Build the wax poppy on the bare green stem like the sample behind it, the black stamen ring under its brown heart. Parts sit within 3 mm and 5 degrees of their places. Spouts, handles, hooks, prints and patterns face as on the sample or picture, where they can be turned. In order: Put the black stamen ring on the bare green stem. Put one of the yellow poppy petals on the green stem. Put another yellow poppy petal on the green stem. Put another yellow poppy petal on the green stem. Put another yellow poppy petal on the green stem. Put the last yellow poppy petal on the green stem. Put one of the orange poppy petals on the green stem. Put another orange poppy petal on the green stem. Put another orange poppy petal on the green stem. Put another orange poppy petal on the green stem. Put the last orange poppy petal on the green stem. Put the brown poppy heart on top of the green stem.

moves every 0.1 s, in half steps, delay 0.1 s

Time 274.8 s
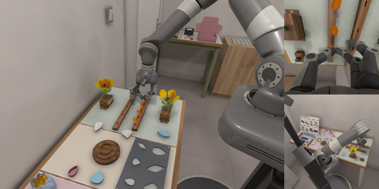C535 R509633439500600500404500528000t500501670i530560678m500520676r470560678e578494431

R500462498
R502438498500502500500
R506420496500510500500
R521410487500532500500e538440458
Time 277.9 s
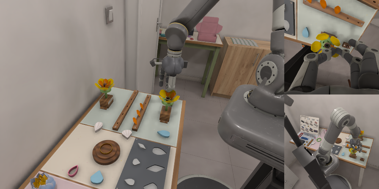C535 R535608421500600499500501600000t500502670i530560678m500521676r470560678e593462398

R500504496
R500506496
R500510496
R500512498
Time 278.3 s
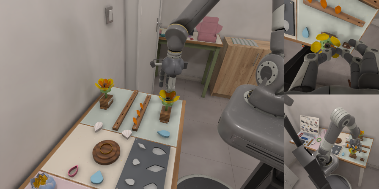C535 R535609420500600500500500600000t500502670i530560678m500521676r470560678e592462398

R502510498
hold
R500500500500500500500
R500496502
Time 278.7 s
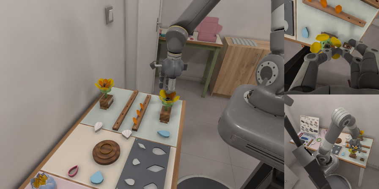C535 R535610420500600500500500600000t500503670i530560678m500521676r470560678e592462399

hold
hold
hold
Rt500491505m500506500
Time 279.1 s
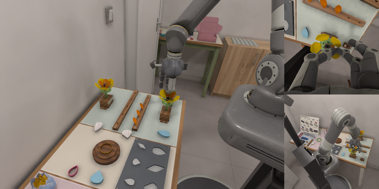C535 R535609420500600500500500600000t500502670i530560678m500521676r470560678e592462399

Rt500486507m500505499
Rt500483508
Rt500490504m500503500
Rt500498500m500500502
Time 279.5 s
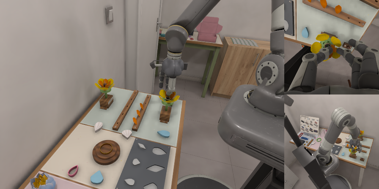C535 R535609420500600500500500600014t500488677i530560678m500526675r470560678e592462399

Rm500498501
Rt500502498m500497501
Rm500499501
Rt500500499
Rm500500501
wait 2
R500484504
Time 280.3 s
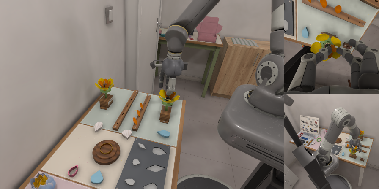C535 R535609420500600500500500600012t500490675i530560678m500525678r470560678e592462399

R498470508500496500500
R481464509500474500500
R464468508500450500500e509504513
R447484509500430500500e500518538
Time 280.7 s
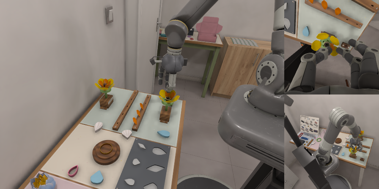C535 R534604422500600500491500600011t500490675i530560678m500525678r470560678e594461396

R437500509500418500500e487530553
R429510508500414500500e477540561
R425518508500414500500
R425532510500420500500
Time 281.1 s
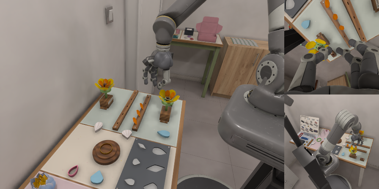C535 R520603424500600500436500577011t500490675i530560678m500525678r470560678e591467407

R425548510500432500500
R438562507500450502500
R456572504500466502500e452558543
R482574501502484502500e464550534
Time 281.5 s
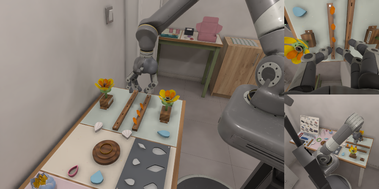C535 R503615426501600499405501532011t500490675i530560678m500525678r470560678e577484423

R502570498502496502500
R510554497
R510540497
R510530497
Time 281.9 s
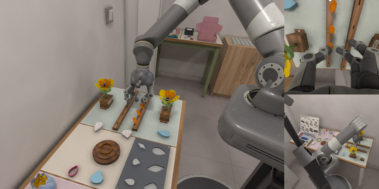C535 R503628425500600500404500527011t500490675i530560678m500525678r470560678e573490426

R510520499
R506508500
hold
hold
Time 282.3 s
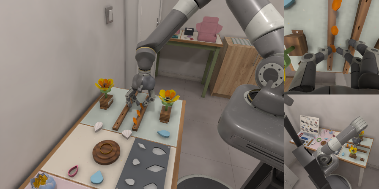C535 R504633425500600500404500527011t500490675i530560678m500525678r470560678e572491427

R500500500t500511494m500490497
hold
Rt500510494m500490496
Rt500506496m500490496
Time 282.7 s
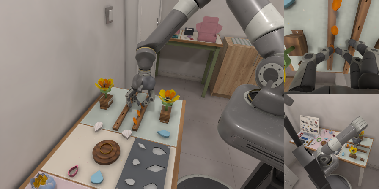C535 R505633425500600500404500528000t500496671i530560678m500519676r470560678e572491427

Rt500508496
Rt500509496
Rt500511495
Rt500511495
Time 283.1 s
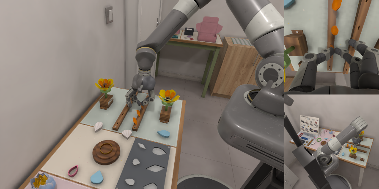C535 R505633425500600500404500528000t500498670i530560678m500518676r470560678e572491427

Rt500511495
hold
hold
R500484500
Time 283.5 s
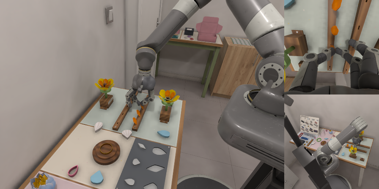C535 R505633425500600500404500528000t500501670i530560678m500520676r470560678e572491427

R500464500
R502444498
R506428498e533462480
R514414497e546452472
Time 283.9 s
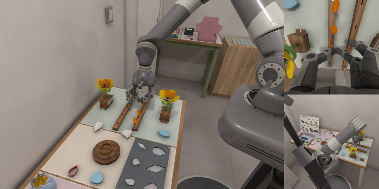C535 R505623425499600500404499527000t500501670i530560678m500520676r470560678e577484423

R524408493e552446461
R535406490500502498500e557442451
R545412486e561442445
R563432481498502498500e565446442
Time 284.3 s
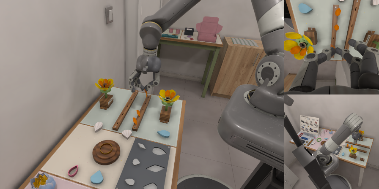C535 R510605424500600501404499528000t500501670i530560678m500520676r470560678e587474415

R579458478498504500500e565452440
R581492478e551466453
R569520480498502498500e531484474
R539534488
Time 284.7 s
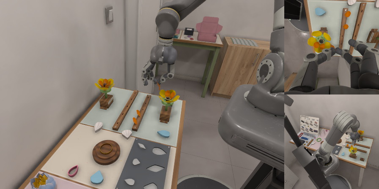C535 R526595419499600501405499530000t500501670i530560678m500520676r470560678e600463402

R512532499
R502522500
R500512500
hold
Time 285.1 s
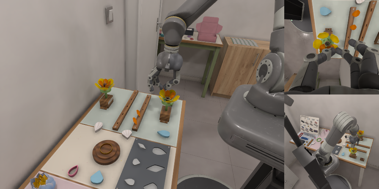C535 R531602418500600500405500530000t500501670i530560678m500520676r470560678e600464404

hold
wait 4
R500506500500498500500
R500514500
R500516500500498500500
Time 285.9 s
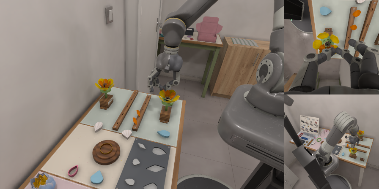C535 R531603418500600500405500530000t500501670i530560678m500520676r470560678e600465404

R500514500
R500512500
R500510500
R500508500
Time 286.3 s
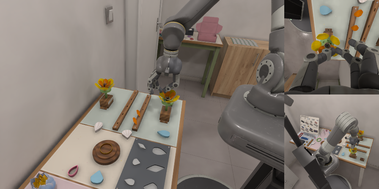C535 R531607418500600500404500529000t500501670i530560678m500520676r470560678e598467407

R500506500
R502504500
R504504500
R504504500
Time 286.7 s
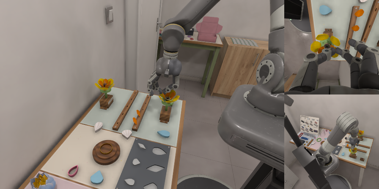C535 R531608418500600500404500529000t500501670i530560678m500520676r470560678e598467408

R502506498
R502508498
R502510500
R502510500
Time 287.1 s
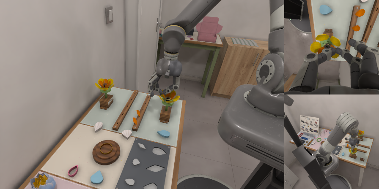C535 R531609417500600500404500529000t500502670i530560678m500521676r470560678e597467408

hold
R498500498
R498496500
hold
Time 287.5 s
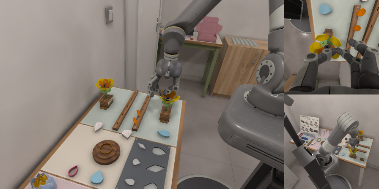C535 R531610417500600500404500529000t500503669i530560678m500521676r470560678e597468408

hold
hold
Rt500488506m500506500
Rt500483508m500505500
Rt500483508m500504499
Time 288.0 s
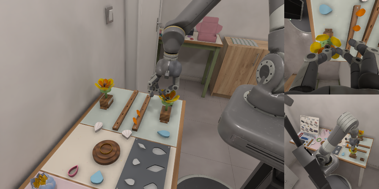C535 R531610418500600500404500529000t500501670i530560678m500522676r470560678e597467408

Rt500489504m500503500
Rt500498500m500500501
Rt500502498
Rt500503498m500498502
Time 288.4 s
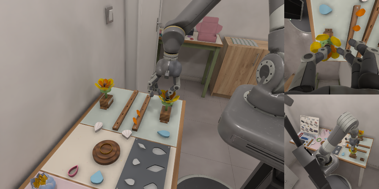C535 R531609418500600500404500529016t500487677i530560678m500526677r470560678e597467408

hold
Rt500502499
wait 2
R496484500
R488468501
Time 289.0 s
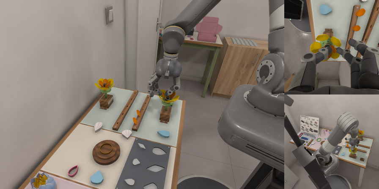C535 R531609418500600500404500529011t500490675i530560678m500524678r470560678e597467408

R468464496t500499500
R448470491e484504505
R425488486500498500500
R411508483
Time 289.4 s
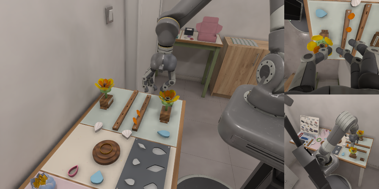C535 R522602416500600500404500529012t500489675i530560678m500524678r470560678e596466406

R407528483500498500500
R415544483
R433562484
R451574487e434554532
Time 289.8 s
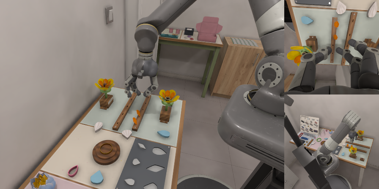C535 R503610413501600500404501528012t500489675i530560678m500524678r470560678e579475414

R474578493e452550529
R498574498
R510560499
R512546497
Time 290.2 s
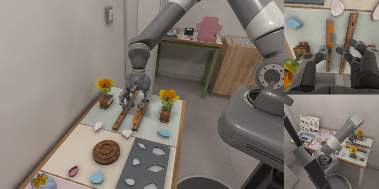C535 R498626411501600500404501528012t500489675i530560678m500524678r470560678e567486420

R510530499
R508518498
R506508498
R504504498
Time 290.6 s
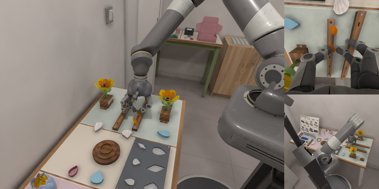C535 R500633410500600500404500528012t500489675i530560678m500524678r470560678e564489421

hold
hold
hold
Rt500512494m500490497
hold
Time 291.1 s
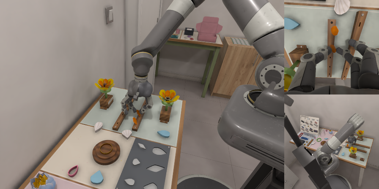C535 R500633410500600500404500528012t500489675i530560678m500524678r470560678e564489421

Rt500511494m500490497
Rt500507496m500490496
Rt500508495
Rt500510495
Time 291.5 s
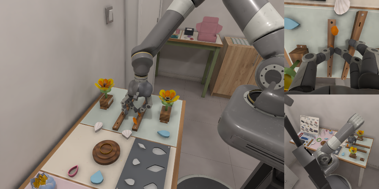C535 R500633410500600500404500528000t500497671i530560678m500518676r470560678e564489421

Rt500511494
Rt500512494
Rt500512494
Rt500511495
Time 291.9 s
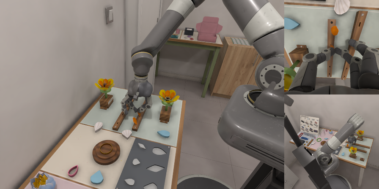C535 R500633410500600500404500528000t500500670i530560678m500519676r470560678e564489421

hold
hold
R500484500
R500462500
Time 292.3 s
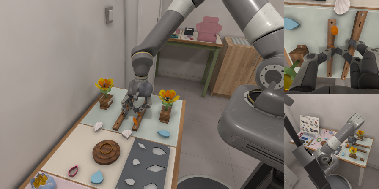C535 R500633410500600500404500528000t500501670i530560678m500520676r470560678e564489421

R504440500500496500500
R508422500500490500500e547460485
R524412501500472500500e565454484
R544410502498450498500
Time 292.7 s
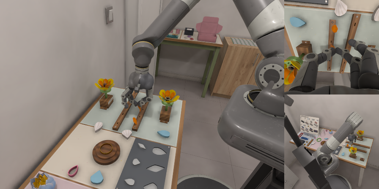C535 R501620411500600500403499524000t500502670i530560678m500520677r470560678e572482418

R554412503498438498500
R560418503500432498500
R566440504500426498500e587470477
R572460504498424498500e585484487
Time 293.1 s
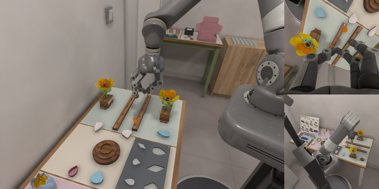C535 R512600411499600501402500480000t500502670i530560678m500520677r470560678e590470411

R576482506498422498500e579492492
R578508504500420498500e570502504
R562526501500436498500e549512513
R532534502498468498500e513514517
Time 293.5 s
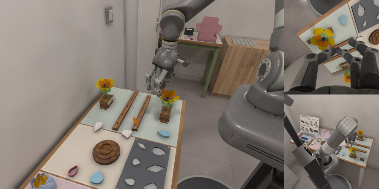C535 R530597412500600501436500424000t500502670i530560678m500520677r470560678e610469410

R508532500e491510516
R498520498e489506511
hold
hold
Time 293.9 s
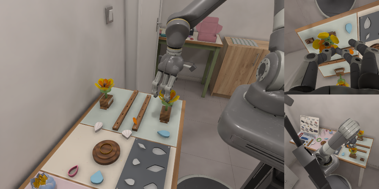C535 R533602412500600500442500418000t500502670i530560678m500520677r470560678e609471413

R500500502
hold
hold
hold
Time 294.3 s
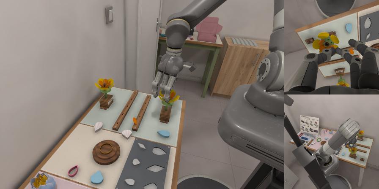C535 R533602412500600500442500419000t500502670i530560678m500520677r470560678e609471413

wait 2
R500508498
R500516496
R500516496
R500514498
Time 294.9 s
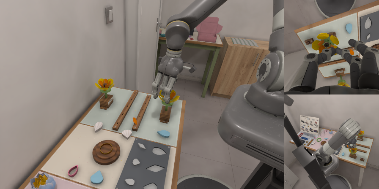C535 R533605412500600500442500419000t500502670i530560678m500520677r470560678e607471414

R500512500
R500510502
R500508502
R500506500
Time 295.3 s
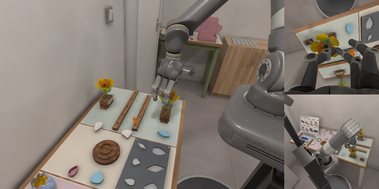C535 R533607412501600500442500419000t500502670i530560678m500520677r470560678e606472415

R500504500
R502504502
R504504504
R504506504
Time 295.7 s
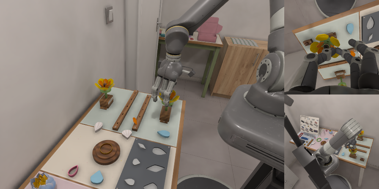C535 R533608412500600500442500419000t500502670i530560678m500521677r470560678e606473415

R502510502
R502510502
R502508502
R500506502
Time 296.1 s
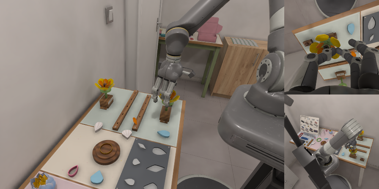C535 R533610412500600500442500419000t500503669i530560678m500521677r470560678e605473416

R498502500
R498498498
R500496498
hold
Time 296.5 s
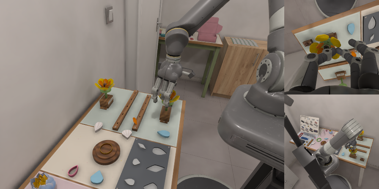C535 R533610412500600500442500419000t500504669i530560678m500522677r470560678e605473416

hold
hold
Rt500486507m500503500
Rt500483508m500505500
Rt500483508m500506500
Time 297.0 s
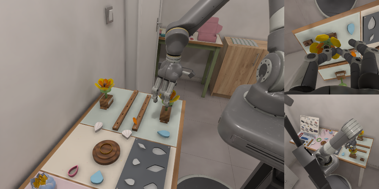C535 R533610412500600500442500419000t500499671i530560678m500522677r470560678e605473416

Rt500488504m500504500
Rt500498500m500500501
Rt500503498m500498500
Rt500505498
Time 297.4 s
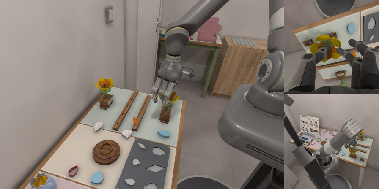C535 R533610412500600500442500419017t500487676i530560678m500526677r470560678e605473416

Rm500498500
Rt500501500
hold
Rt500499500m500500501
hold
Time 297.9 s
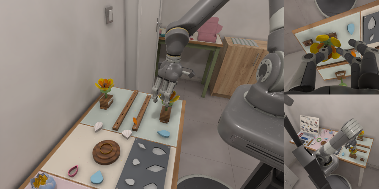C535 R533610412500600500442500419011t500490675i530560678m500524677r470560678e605473416

R500498500
R498486496
R492470492500502500500
R477464487500522500500
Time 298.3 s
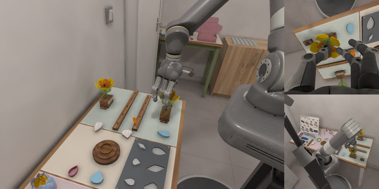C535 R533607412500600500442500419012t500490675i530560678m500525678r470560678e606473415

R457468484500546500500e475486485
R439484479500564500500e448494493
R427500474500578500500e428500496
R419514472500580500500e416508499
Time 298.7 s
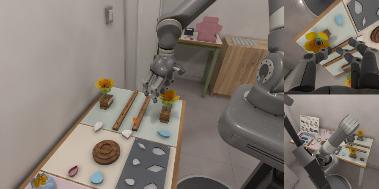C535 R522602408500600500415500447012t500490675i530560678m500525678r470560678e600470412

R418522469500576500500e412516503
R418532469500570502500e410524505
R420542470500562502500e410532505
R431552474500550502500e415538507
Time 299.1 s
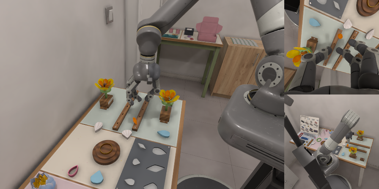C535 R504608401501600500400501502012t500490675i530560678m500525678r470560678e580473412

R445562479500540502500e425542508
R471568486500524502500e441542509
R494572494502508502500e459536512
R508560498
